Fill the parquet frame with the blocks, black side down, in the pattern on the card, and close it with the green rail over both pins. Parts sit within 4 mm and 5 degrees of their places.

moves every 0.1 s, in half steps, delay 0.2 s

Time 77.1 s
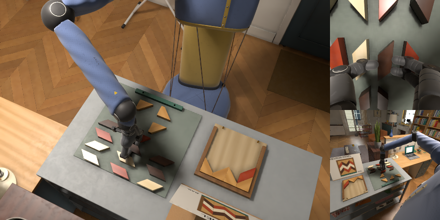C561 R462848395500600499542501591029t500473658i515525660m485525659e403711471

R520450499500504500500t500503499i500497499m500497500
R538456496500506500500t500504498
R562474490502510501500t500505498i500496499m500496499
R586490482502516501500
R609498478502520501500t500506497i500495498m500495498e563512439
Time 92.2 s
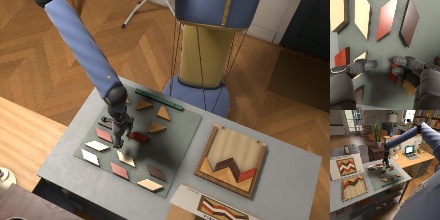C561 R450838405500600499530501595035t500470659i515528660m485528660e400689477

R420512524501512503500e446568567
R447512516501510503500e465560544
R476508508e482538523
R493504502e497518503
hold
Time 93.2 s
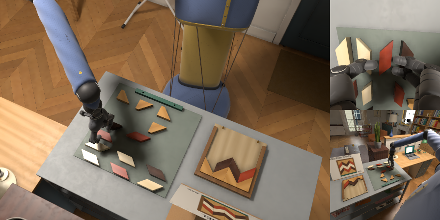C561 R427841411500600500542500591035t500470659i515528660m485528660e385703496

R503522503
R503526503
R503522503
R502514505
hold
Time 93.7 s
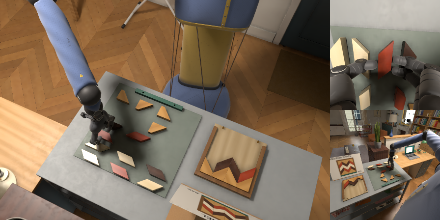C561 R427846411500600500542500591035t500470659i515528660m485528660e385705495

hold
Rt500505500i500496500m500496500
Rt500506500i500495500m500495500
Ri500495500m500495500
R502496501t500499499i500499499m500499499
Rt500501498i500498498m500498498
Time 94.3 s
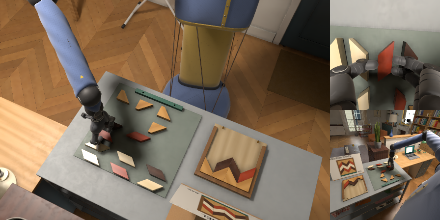C561 R427848412500600500542500591030t500473659i515526660m485526660e385707495

Rt500502498
R502494501t500503499
R504478501i500499500m500499500
R508458501i500498500
R518450498500504500500t500503499m500498500
R534454496500506500500t500503499i500497500m500497500
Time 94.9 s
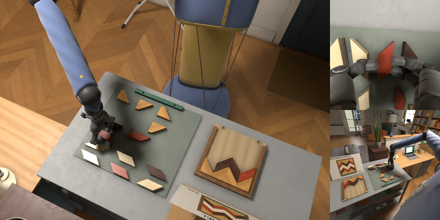C561 R427846412500600500542500591029t500473658i515525659m485525659e385706496

R558472488500510500500t500504498i500496499m500496499e518488471
R583490481500514500500t500505498e530498450
R604498476502516501500t500506498i500495498m500495498e541508434
R617498475502520501500e547510428
R626498474500520500500e555512425
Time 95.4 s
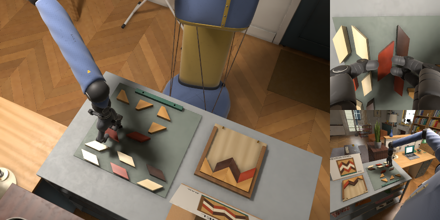C561 R439838409500600499549501587028t500474658i515525660m485525660e388702490

R626496474500520500500e560512424
R625496476500522500500e567514423
R626496474498522499500e567514427
R626498474499520497500e573518430
R627496472501520498500e576518431
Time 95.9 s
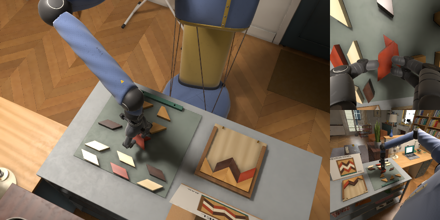C561 R473838401499600500565501576028t500474659i515525660m485525660e405704469

R626498474500522500500e583518431
R627494472498522499500
R626494474498520499500
R625500476500520500500
R625496471500522500500
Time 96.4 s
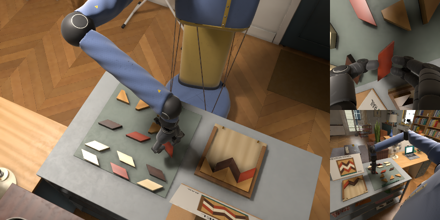C561 R507837393499600500580501560028t500474659i515525660m485525660e427708450

R624498473498522499500
R619500476498520499500
R608500478498518499500
R584498483498514499500
R562498490498510499500
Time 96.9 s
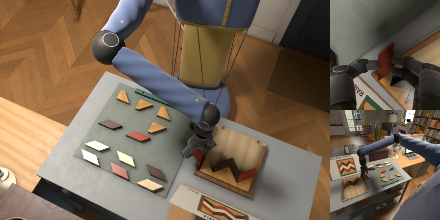C561 R541838385499600500590500543028t500474659i515525660m485525660e455715435

R537498493
R518498498500502500500
R506498500
R504500501
R504500501
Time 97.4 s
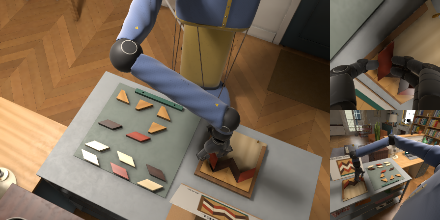C561 R556838382499600500594500535028t500474659i515525660m485525660e468717431

R504500501e518448492
hold
hold
hold
hold
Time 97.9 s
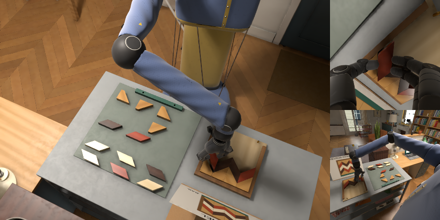C561 R556839381499600500594501535028t500474659i515525660m485525660e470710430

hold
R499500502
R499502502
R499504502
R502506501
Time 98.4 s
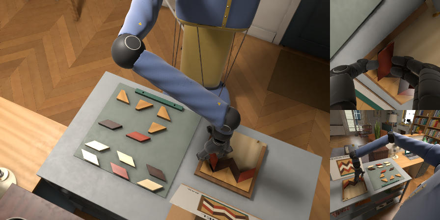C561 R556839382500600500594500535028t500474659i515525660m485525660e470711430

R503512499
R504516495
R502516494
R500514496
R497508497
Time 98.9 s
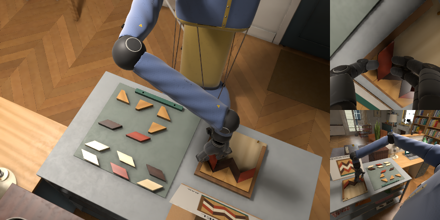C561 R556843381500600500594500535028t500474659i515525660m485525660e471713430

R499504497
hold
hold
hold
Rt500503498i500498499m500498499
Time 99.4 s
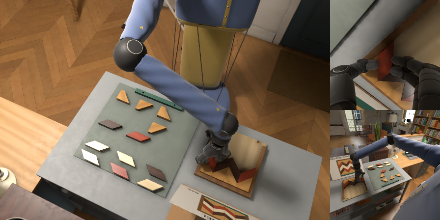C561 R555845380500600500594500535028t500474659i515525660m485525660e471715430

Rt500501500i500499500m500499500
Rt500498500i500502500m500502500
Rt500497500i500503500m500503500
Rt500496500
Rt500498500i500502500m500502500
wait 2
R499488502
R493468502
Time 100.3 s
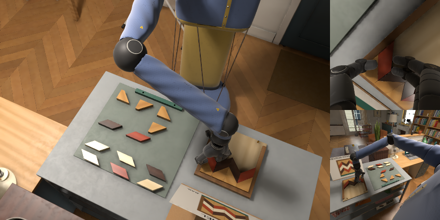C561 R555845380500600500594500535035t500470659i515528660m485528660e471715430

R475460499500492500500
R447466499500484500500
R417478498500478500500e441470520
R393490495499470502500
R381494490500466500500
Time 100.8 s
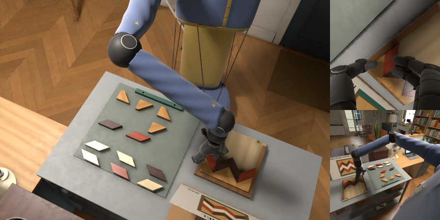C561 R549839379500600500591500541035t500470659i515528660m485528660e464710432

R379498491502466501500
R386496479500466500500
R394496463499466502500e460484521
R400498444499466502500e483482511
R409498426499466502500
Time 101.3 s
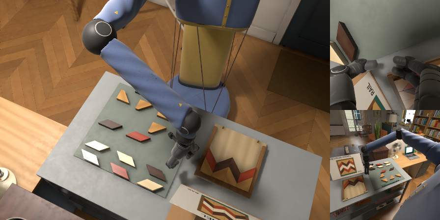C561 R517838376500600500574500567035t500470659i515528660m485528660e444703440

R418498419499468502500
R425500422499470502500
R439508437499476502500
R460514459497484501500
R482512480497490501500
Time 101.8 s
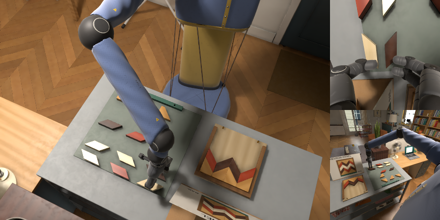C561 R491838356500600500549500587035t500470659i515528660m485528660e444701441

R495504496
hold
hold
hold
R502510501
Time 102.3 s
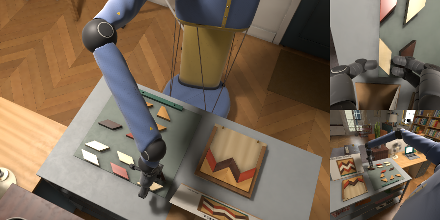C561 R485841350500600500542500591035t500470659i515528660m485528660e446703439

R502524501
R504528501
R504524501
R504512501
R504500501
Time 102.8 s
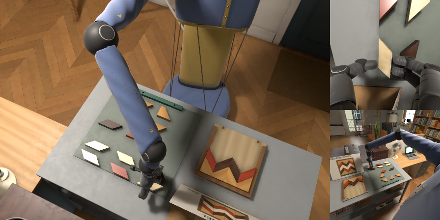C561 R485846350500600500542500591035t500470659i515528660m485528660e447706439

hold
hold
Rt500506500i500496500m500496500
Ri500495500m500495500
Rt500506500i500495500m500495500
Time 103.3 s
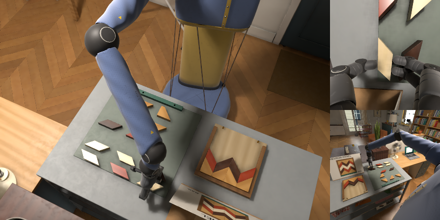C561 R485848350500600500542501591035t500471659i515528660m485528660e447707438

Rt500499499i500499499m500499499
Rt500502498i500498499m500498499
hold
R501496503t500503498
R503478503e505488498
R505460504t500504498i500497499m500497499
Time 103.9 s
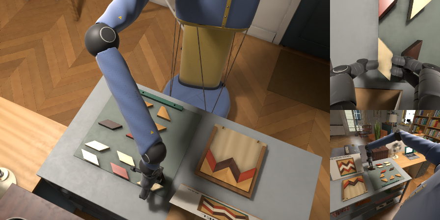C561 R485848350500600500542501591029t500473659i515524660m485525660e447707438

R513450511500498500500
R523456524500496500500t500504498i500496498
R539470537500490500500
R556488554502486501500t500506498i500495498m500495498
R574498568502484501500
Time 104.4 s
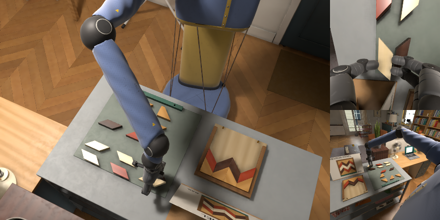C561 R489838353500600499540501592028t500474658i515525660m485525660e445700440

R585498574500480500500e507488498
R592498572500478500500
R599496566502478501500
R607498550503478499500
R614498534503478499500
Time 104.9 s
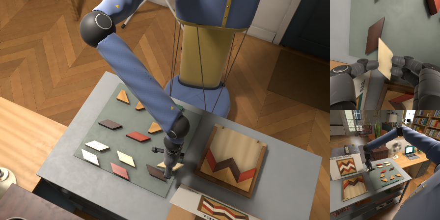C561 R511838371499600499522502597028t500474659i515525660m485525660e445695440

R618500518502478501500e580506467
R622498507500478500500e590502467
R624496501501478498500e596508469
R623498499501478498500e599512472
R626496497500478500500e606510475
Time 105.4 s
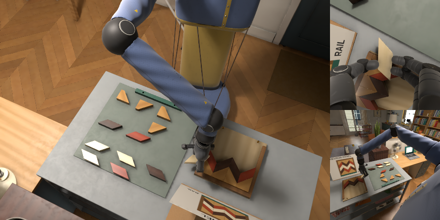C561 R543838377500600499501501600028t500474659i515525660m485525660e464695433

R626496497500478500500e607510479
R623498499498478499500e607512484
R623498499498478499500
R615498498498480499500
R604500498498482499500
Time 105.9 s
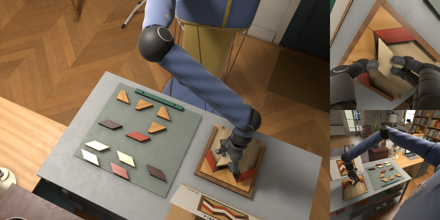C561 R577838376500600500480500598028t500474659i515525660m485525660e493697427

R580500499500486500500
R558498501500490500500
R535498503498494499500
R516498502
R506498502
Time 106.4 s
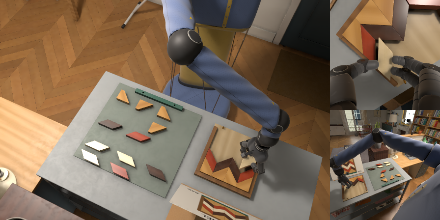C561 R600838375500600500466500594028t500474659i515525660m485525660e517700426

R501500503
R499502502
hold
hold
hold
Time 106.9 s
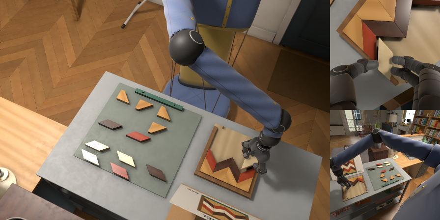C561 R601839375500600500466500594028t500474659i515525660m485525660e519700426

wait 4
R502500501500498500500
R504502501
R504504501
R502506501
R500512500
R499516497
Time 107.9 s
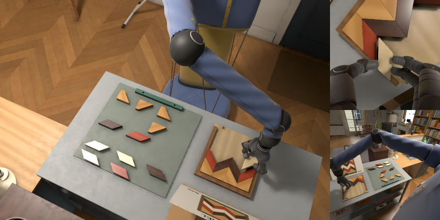C561 R601840375500600500465500594028t500474659i515525660m485525660e519701426

R500516494
R503514493e509526499
R504508495e501530498
R501504498e496530499
hold
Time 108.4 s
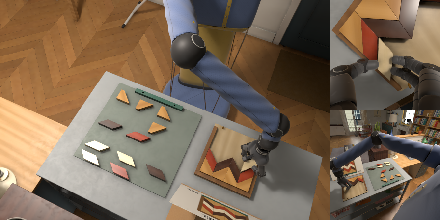C561 R601844374500600500465500594028t500474659i515525660m485525660e520705426

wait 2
Rt500504498i500496499m500496499
Rt500501499i500499499m500499499
Rt500499500i500501500m500501500
Rt500498500i500502500m500502500
Rt500496500i500504500m500504500
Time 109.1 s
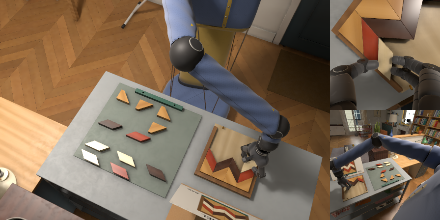C561 R601845373500600500465500594028t500474659i515525660m485525660e519708426

Ri500503500m500503500
Rt500498500
hold
R499494502
R495478502
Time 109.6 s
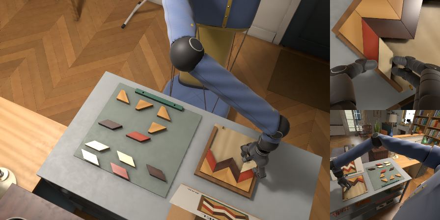C561 R601845373500600500465500594035t500470659i515528660m485528660e519708426

R486464503500502500500
R462464504500506500500
R436472505500510500500
R409484507500514500500
R389494508500516500500
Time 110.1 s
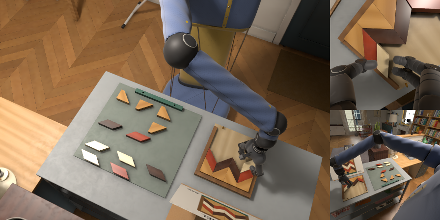C561 R595839373500600499468501595035t500470659i515528660m485528660e514704425

R381498507500518500500e394494508
R377498506502520501500e399494512
R381496507502520501500e399496516
R381496507502518501500e402498520
R381496507502518501500e403500524
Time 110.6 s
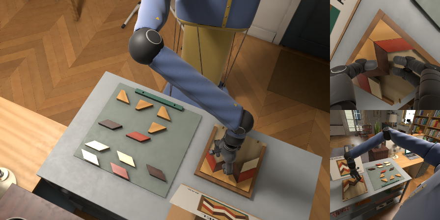C561 R564838375500600499485501599035t500470659i515528660m485528660e485701427

R381498507500520500500e406502528
R380500509500520500500e409502531
R382498510502518501500
R381498507502518501500
R381496507499518502500
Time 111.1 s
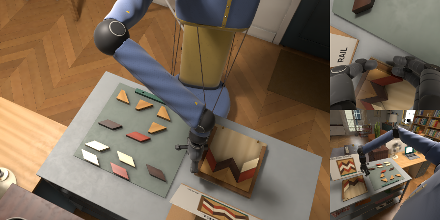C561 R530838377501600499503501600035t500470659i515528660m485528660e457699435

R381496507499520502500e421496542
R381496507502520501500
R381496507502518501500
R381498507500518500500
R381498507500520500500e434502547
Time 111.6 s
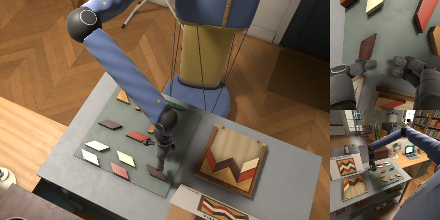C561 R496838379500600500521500598035t500470659i515528660m485528660e433698447

R383498508499520502500e441500546
R393500505499518502500e450508541
R405508506502514501500e459516533
R431512505500510500500e474512522
R460512504499506502500e487512510
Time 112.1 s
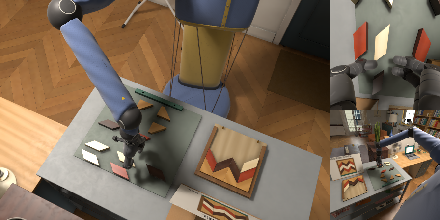C561 R464838380500600499538500592035t500470659i515528660m485528660e414698460

R485506501499504502500
hold
R503498503
hold
hold
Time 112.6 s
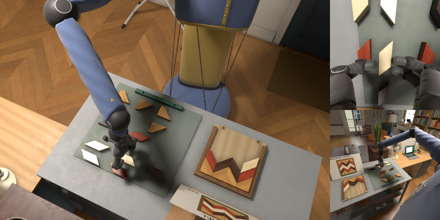C561 R456841381500600500542500591035t500470659i515528660m485528660e410700464

hold
hold
hold
R506496500
hold
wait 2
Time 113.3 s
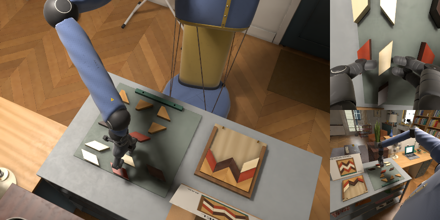C561 R456841381500600499542501591035t500470659i515528660m485528660e410700464

R502510501
R504522501
R504526501
R504524500
R504512501
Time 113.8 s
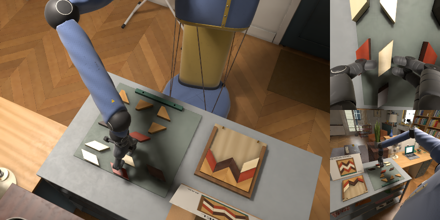C561 R456844381500600500542500591036t500470659i515528660m485528660e411702463

R502500501
hold
hold
Rt500506500i500496500m500496500
Ri500495500m500495500
Rt500506500i500495500m500495500
